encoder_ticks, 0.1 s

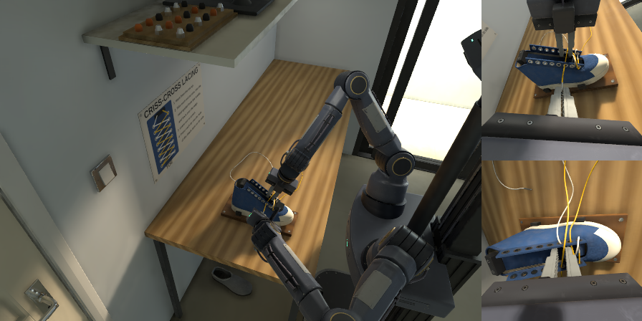R joints -15 41 14 108 -66 41 171, 485 -44 129, 36 -3 -93, -93 7 -36, 13. L joints 58 68 76 107 -49 39 -84, 492 92 157, 22 -79 -57, -87 11 -49, 2. Torso joints 535. Base. Camera 363 818 1047, 21 -73 -65, -96 -28 0
1873,2516,2211,3275,1298,2518,3993,13,2706,2825,2908,3267,1487,2493,1093,2,535,0,0,2048

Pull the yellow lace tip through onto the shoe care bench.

1873,2516,2211,3274,1298,2519,3993,13,2728,2713,2948,3250,1535,2591,1130,3,535,0,0,2048
